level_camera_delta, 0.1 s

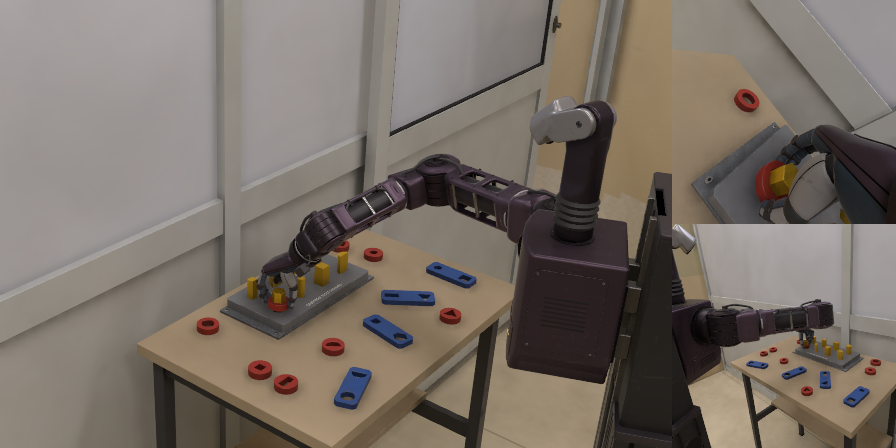R -68 1004 1674, 3 100 5, -89 0 45, 39, tips 13 12 104, 20 63 105, 6 63 105, -9 35 47, -18 35 43. Base. Camera 1051, 2 44 90, 100 -5 0

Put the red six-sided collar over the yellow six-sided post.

R500508500500500500484t501512499i499494499m500495499r500500500l500500500
